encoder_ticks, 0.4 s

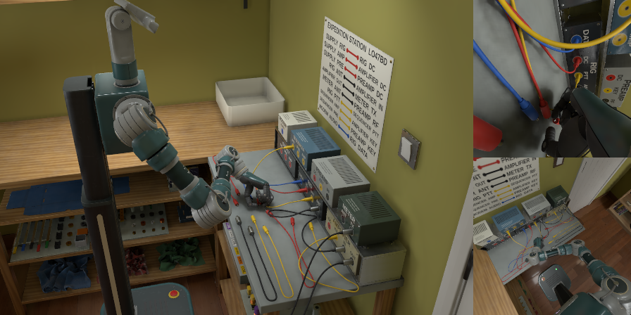R joints 35 20 -73 101 -11 -115 50, 461 -98 7, -7 -67 -74, 99 -10 0, 7, tips 18 31 106, 18 63 108, 6 43 74, -10 40 66, -22 39 59. Torso joints 727. Base. Camera 72 -1411 1031, 19 84 -51, 97 -23 -1
2450,2279,1216,3192,1918,745,2612,7,18,31,106,18,63,108,6,43,74,-10,40,66,-22,39,59,727,0,0,2048

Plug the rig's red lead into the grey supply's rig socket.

2445,2278,1214,3180,1914,756,2618,7,18,31,106,18,63,108,6,44,73,-10,40,66,-21,39,59,727,0,0,2048
